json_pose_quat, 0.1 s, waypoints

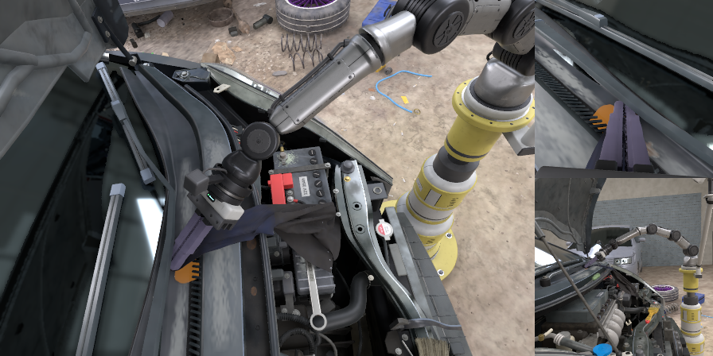R 716 349 975, 69 50 -53, 60 -80 3, 2. Camera 528 547 1458, 5 -57 -82, -99 8 -11
{"arm": {"position": [0.716, 0.349, 0.975], "rotation": [0.141, -0.826, -0.285, -0.465], "gripper": 0.002}}

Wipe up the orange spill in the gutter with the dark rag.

{"arm": {"position": [0.717, 0.373, 0.970], "rotation": [0.135, -0.830, -0.290, -0.457], "gripper": 0.000}}
